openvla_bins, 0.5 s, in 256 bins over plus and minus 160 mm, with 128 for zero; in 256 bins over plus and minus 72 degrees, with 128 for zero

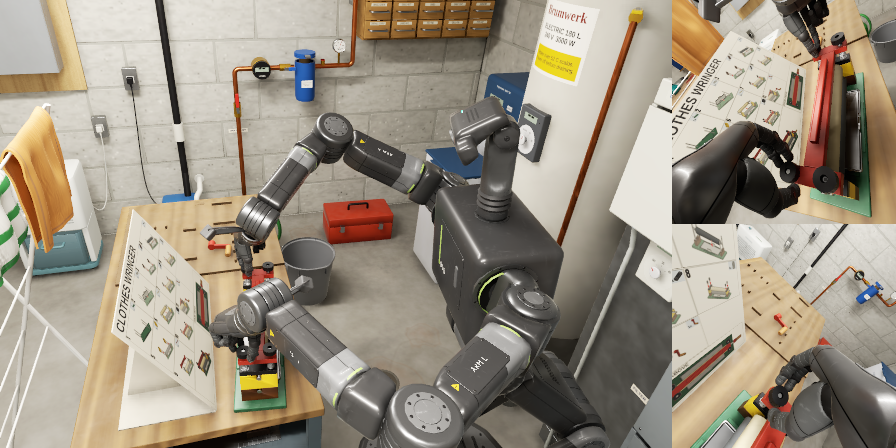R -217 102 1176, -3 84 54, -36 -51 78, 29, tips 15 25 124, 23 69 126, 6 69 126, -10 42 56, -22 41 51. L -182 247 952, -3 85 53, 71 39 -58, 28, tips 16 -25 124, 25 -68 126, 6 -68 125, -10 -43 56, -22 -41 51. Base. Camera 881, 3 -84 -54

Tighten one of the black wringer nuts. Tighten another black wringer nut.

127 128 129 131 54 81 80 128 128 128 128 128 128 129 129 128 128 127 132 128 127 132 127 128 128 131 54 80 80 128 129 128 127 127 128 128 127 128 128 129 133 128 130 131 128 128 128
